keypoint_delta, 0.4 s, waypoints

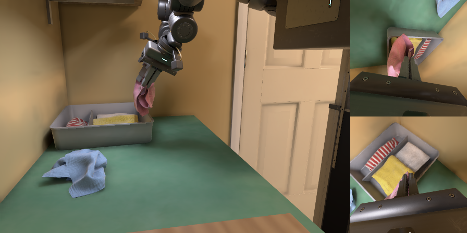R -133 87 987, -54 78 33, 40 -11 91, 4. L -89 86 796, -53 78 34, -84 -43 -33, 3. Base. Camera 301, 0 24 97, 100 0 0

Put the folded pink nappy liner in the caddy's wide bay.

R450522526475478504479477512 L450520529478480502483488506 B500500500
